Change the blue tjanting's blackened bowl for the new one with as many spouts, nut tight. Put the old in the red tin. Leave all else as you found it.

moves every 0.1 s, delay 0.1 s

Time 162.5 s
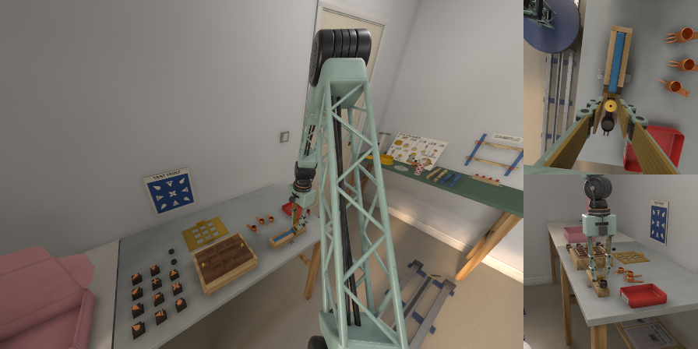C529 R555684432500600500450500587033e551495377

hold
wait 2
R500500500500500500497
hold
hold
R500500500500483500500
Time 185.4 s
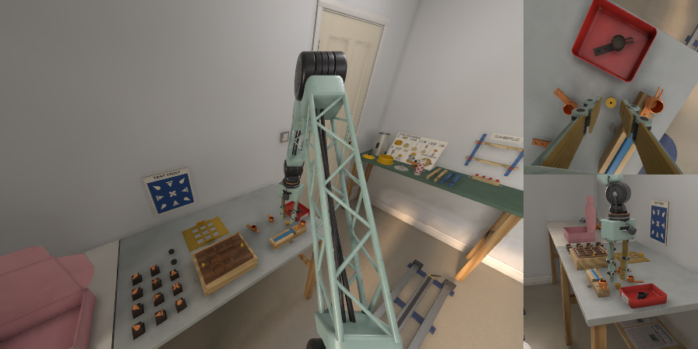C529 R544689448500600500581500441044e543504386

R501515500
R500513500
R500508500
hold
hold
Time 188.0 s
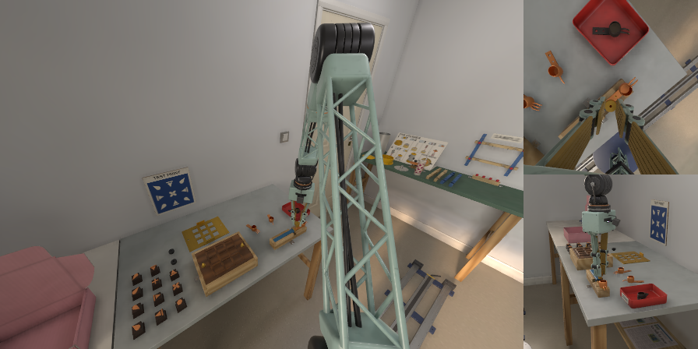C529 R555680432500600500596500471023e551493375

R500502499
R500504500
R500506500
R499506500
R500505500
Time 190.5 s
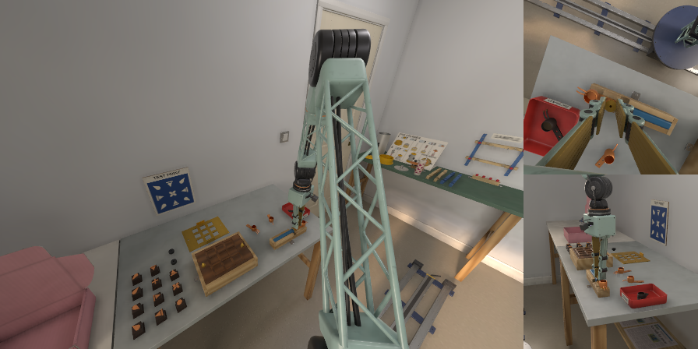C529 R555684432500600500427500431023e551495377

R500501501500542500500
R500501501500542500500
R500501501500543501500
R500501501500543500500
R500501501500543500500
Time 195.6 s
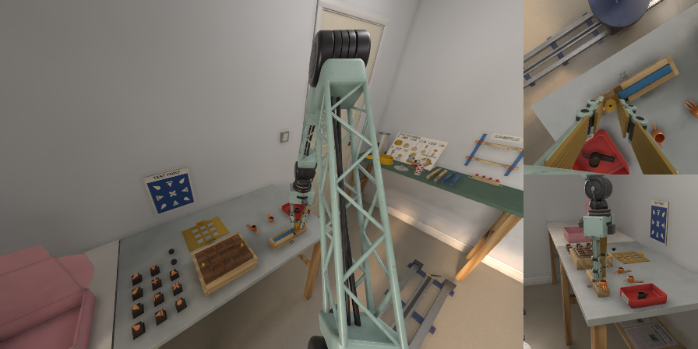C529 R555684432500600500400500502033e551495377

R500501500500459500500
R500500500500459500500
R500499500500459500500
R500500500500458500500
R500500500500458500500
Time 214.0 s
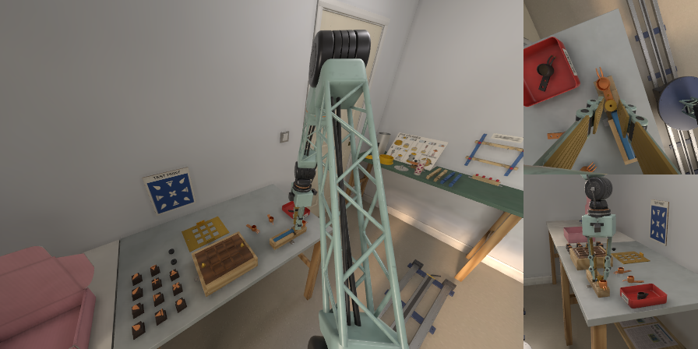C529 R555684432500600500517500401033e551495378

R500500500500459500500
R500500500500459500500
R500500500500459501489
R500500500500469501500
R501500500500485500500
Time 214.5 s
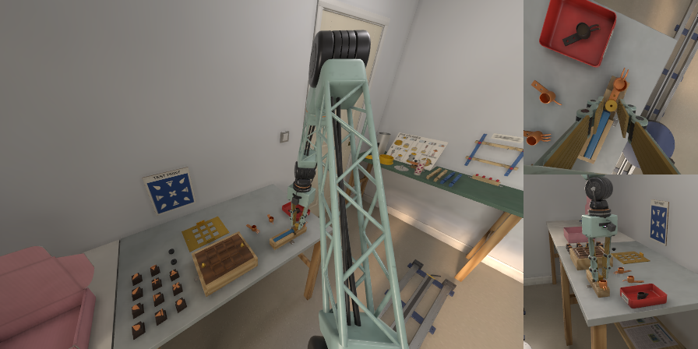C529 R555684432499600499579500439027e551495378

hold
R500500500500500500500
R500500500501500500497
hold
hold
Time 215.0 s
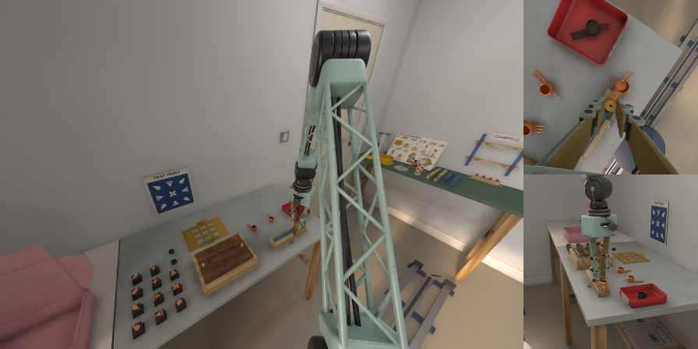C529 R555684432500600500583500445023e551495378

R500500500499503500500
R500500500499517500500
R500500500500533500500
R500500500500541500500
R500500500500542500500
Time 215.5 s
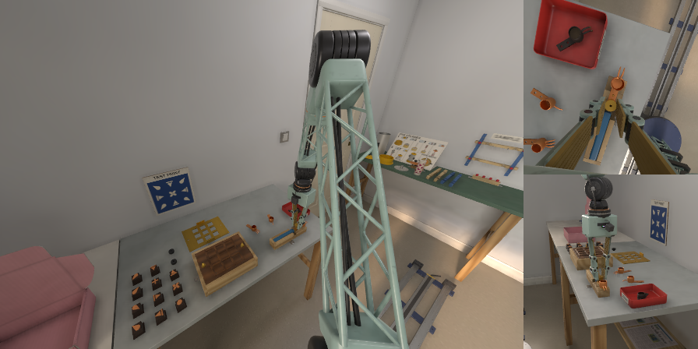C529 R555684432500600500562500421023e551495378

R500500501500542500500
R500500500500542500500
R500500500500542500500
R500500500500541500500
R500500500499541500500
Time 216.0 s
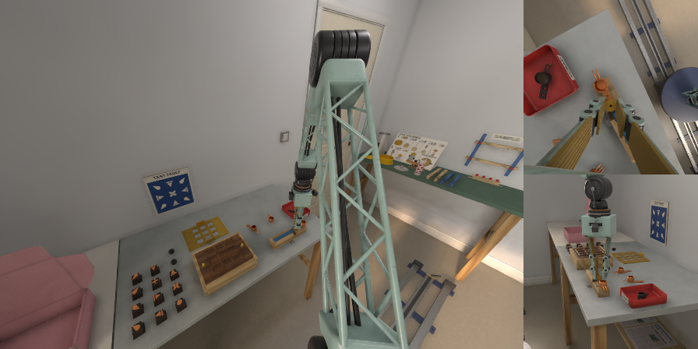C529 R555684432500600500490500401023e551495378

R500500500499542500500
R500500500500542500500
R500500500500541500500
R500500500500541500500
R500500500499542500500
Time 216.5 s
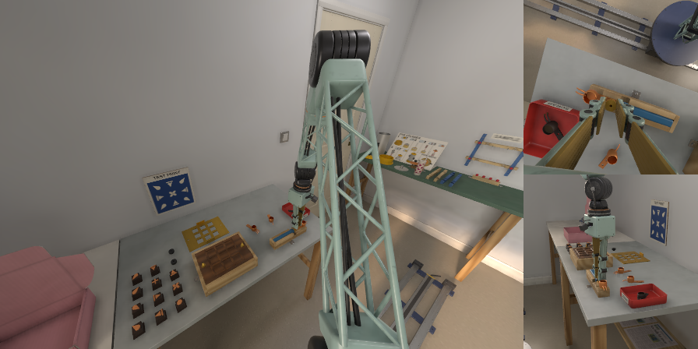C529 R555684432500600500424500435023e551495378

R499500500499542500500
R500500500500542500500
R500500500500542500500
R500500500500542500500
R500500500500541500500
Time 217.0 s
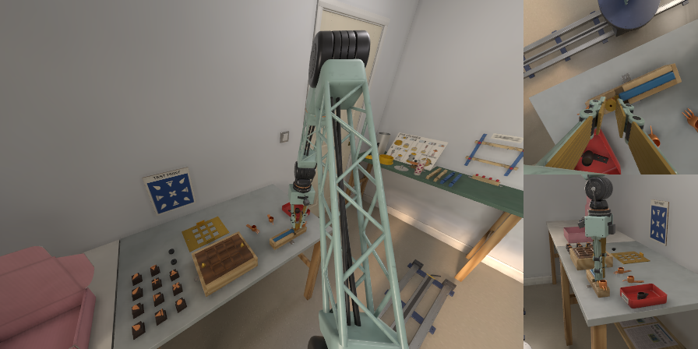C529 R555685432500600499400500506023e551495378

R500500500500541500500
R500500500500542500500
R500500500500542500500
R500500500500541500500
R500500500500541500500
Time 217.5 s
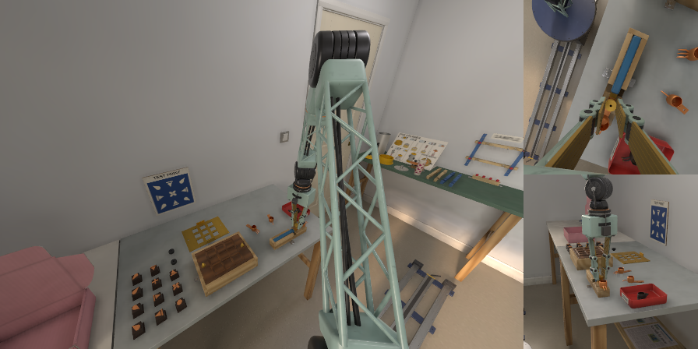C529 R555685432500600500432500573023e551495378

R500500500500542500500
R500500500500542500500
R500500500500542500500
R500500500499542500500
R500500500500541500500
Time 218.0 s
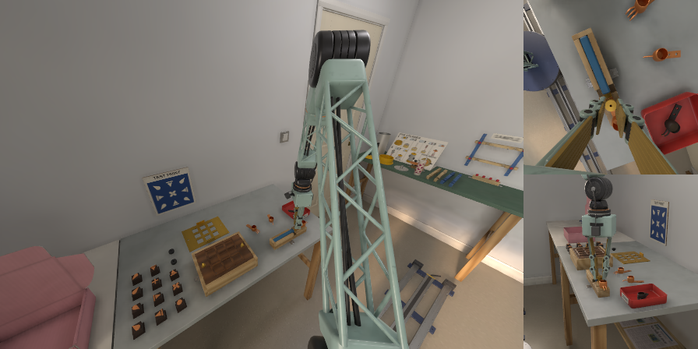C529 R555685432500600500502500600023e551495378

R500501500500541500500
R499501500500542500500
R500501500500542500500
R500501500500541500500
R500501500500541500500
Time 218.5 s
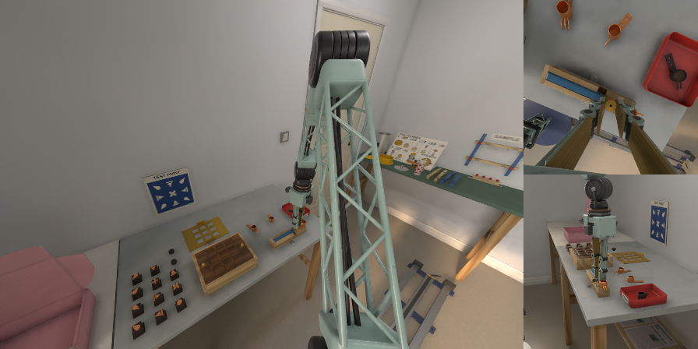C529 R555685432500600500571500571023e551495378

R500500500500542500500
R500500500500542500509
R500500500500531500500
R500500501499515500500
hold
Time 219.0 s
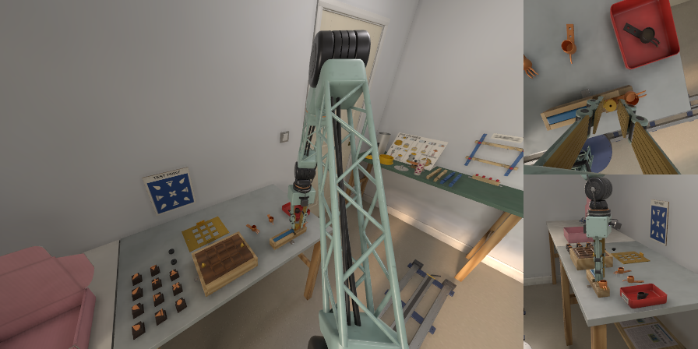C529 R555685432500600500599500513033e551495378

hold
hold
R500500499500496500500
R500501499500482500500
R500500500501466500500
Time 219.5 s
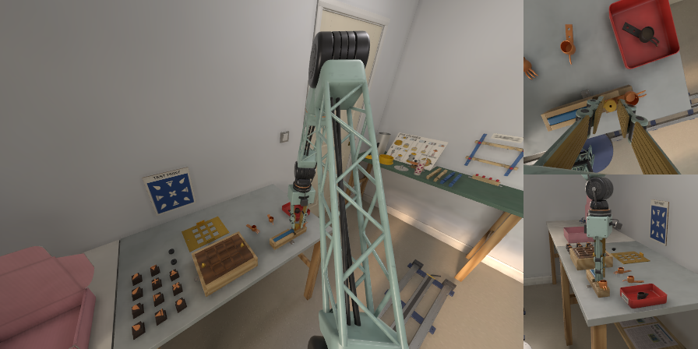C529 R555685432500600499599500516033e551496378

R500500500501458500500
R500500500500457500500
R500500500500458500500
R500500500500458500500
R500499500500459500500
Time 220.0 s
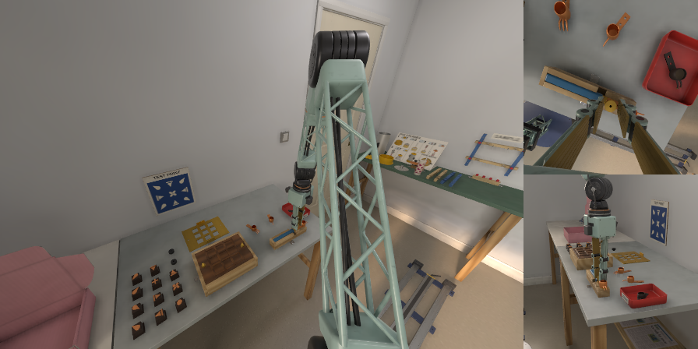C529 R555685432500600500561500579033e550495378

R500500500500459500500
R500500500500458500500
R500500500500458500500
R500500500500459500500
R500500500500458500500
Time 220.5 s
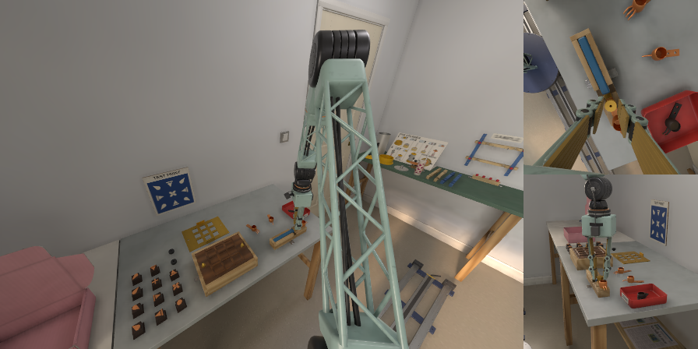C529 R555685432500600500489500599033e550495378

R500500500500458500500
R500500500500459500500
R500500500500459500500
R500500500500458500500
R500500500500458500500
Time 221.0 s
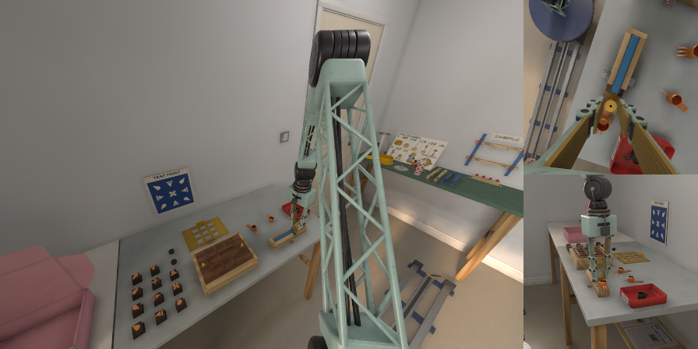C529 R555685432500600501423500564033e551495378

R500500500500458500500
R500500500500459500500
R500500500500459500500
R500500500500458500500
R500500500500458500500
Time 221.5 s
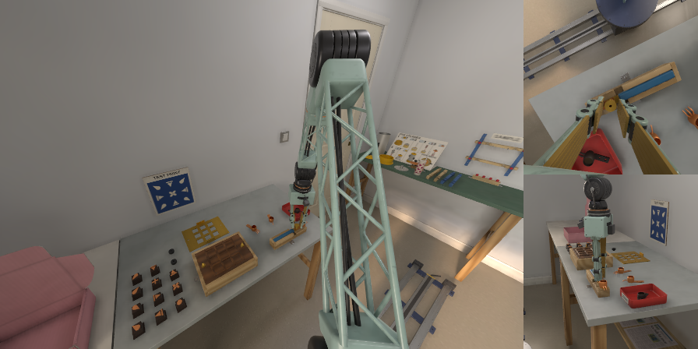C529 R555685432500600500400500493033e551495378

R500501500500458500500
R500500499500458500500
R500500500500459500500
R500500500501462500467
R500500500501475500500
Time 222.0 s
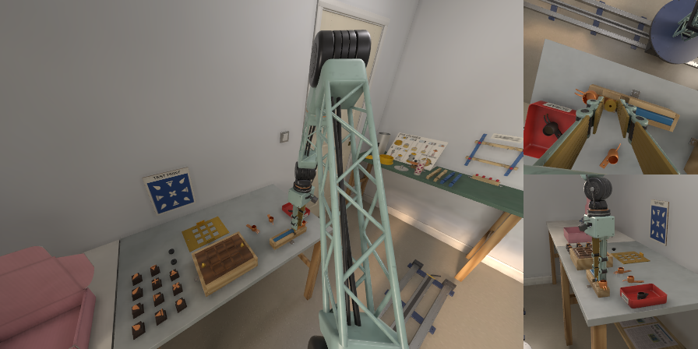C529 R555685432499600500433500426033e551495378

hold
hold
hold
hold
hold
R500500500500517500500
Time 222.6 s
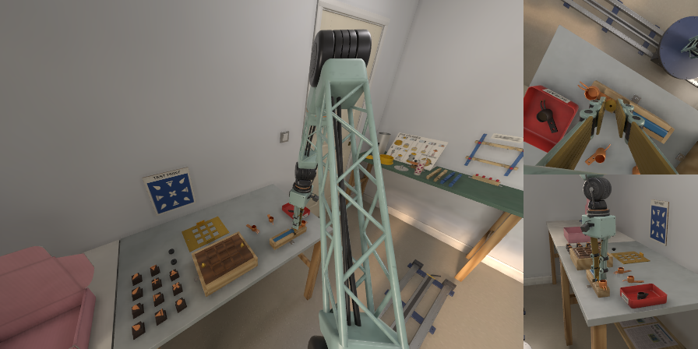C529 R555685431499600501445500417023e551495377

R500500500499534500500
R500500500499541500500
R500500500500541500500
R500499500500541500500
R500499500500542500500
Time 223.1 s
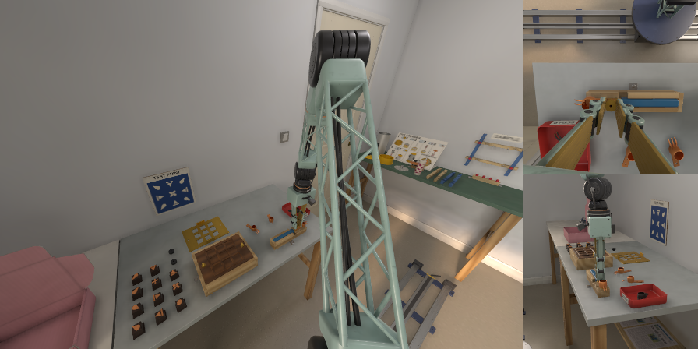C529 R555685432500600501407500464023e551495378

R500500500499542501500
R500500500500541501500
R500500500500541501500
R499499500500542500500
R500500500499542500500
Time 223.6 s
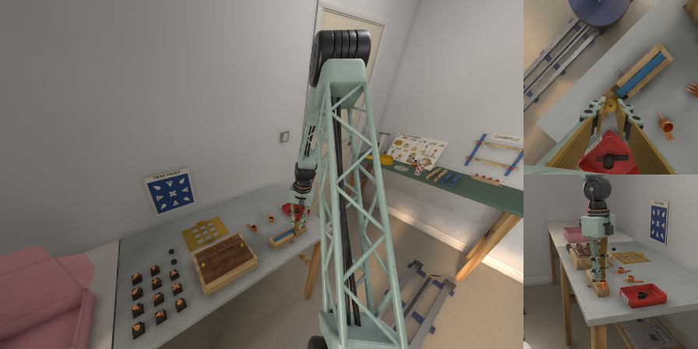C529 R555685432500600501408500538023e551495378

R500500500499541501500
R500500500500541501500
R499499499500542501500
R499499499500542500500
R500500500500541501500
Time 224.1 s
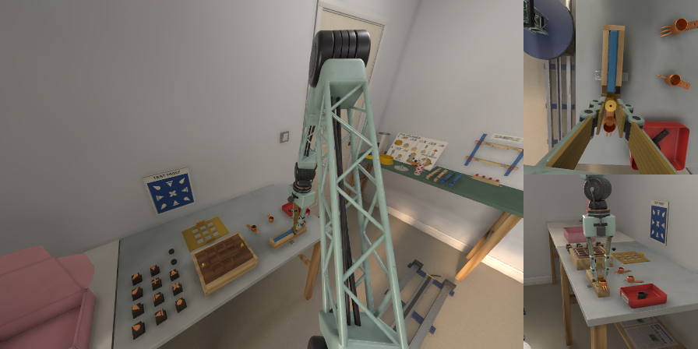C529 R555685432500600501460499592023e551495378

R500500500500541501500
R500500500500541501500
R499499500500541500500
R499499500500541500500
R499500500500542501500
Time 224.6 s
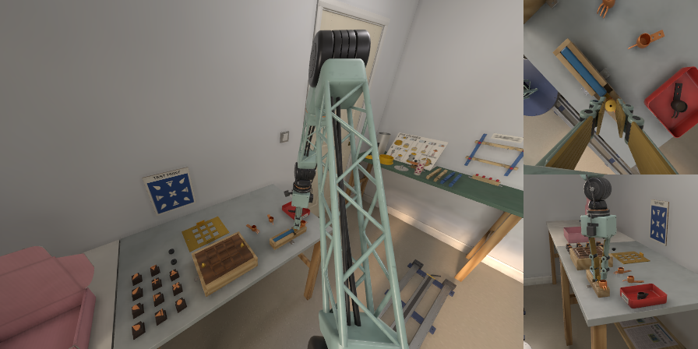C529 R555685431500600501533499594023e550495378

R500500500500542501500
R500500500500533501500
R499499500500518500500
hold
hold
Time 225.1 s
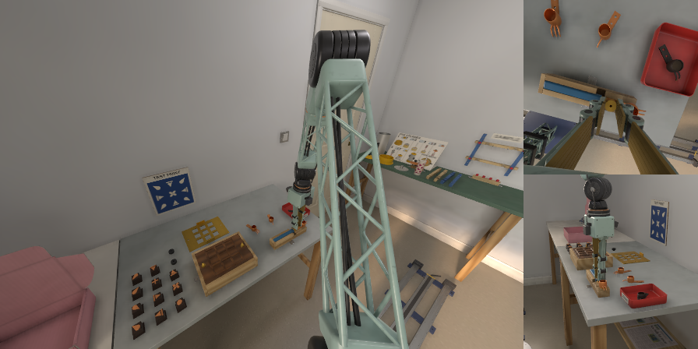C529 R555685431500600500576500565023e551495378

hold
R500500500500501501510
R500500500500501501509
hold
hold
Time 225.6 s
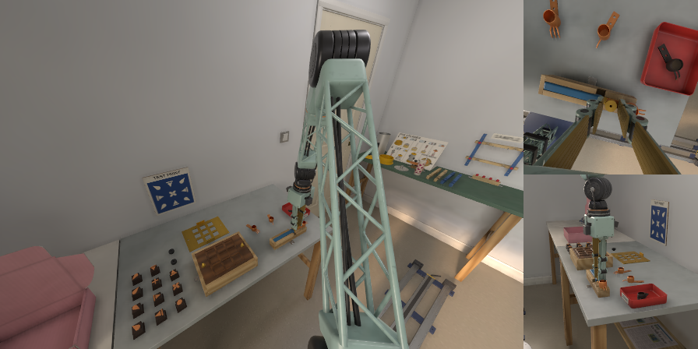C529 R555685431500600500576500565033e551495378

R500496500
R500490500
R500480500
R500470501
R500460500500500500528
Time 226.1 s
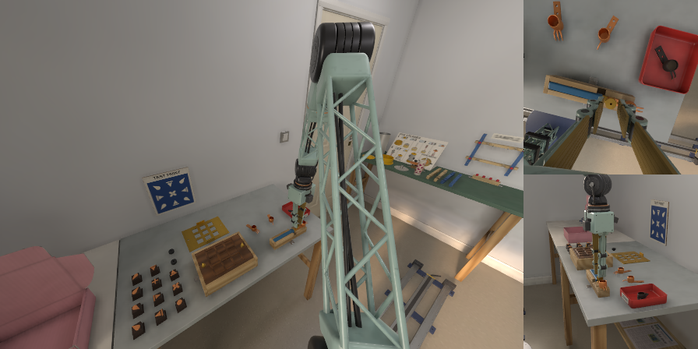C529 R555679431500600501576500565032e551492375

R501453500
R501451500
R501454500
R500463500
R500474500
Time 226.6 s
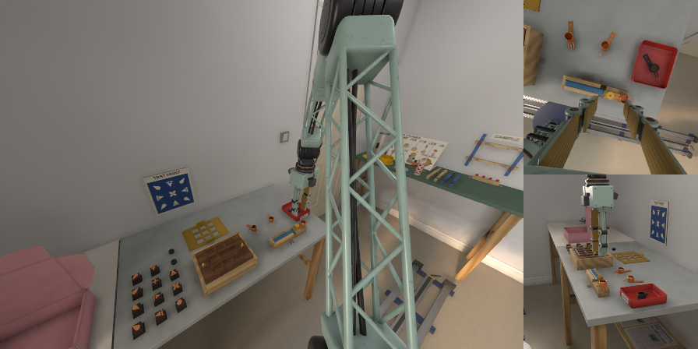C529 R555655431500600501576499564060e549479359

R500486500499500501500
R500495500
hold
hold
hold
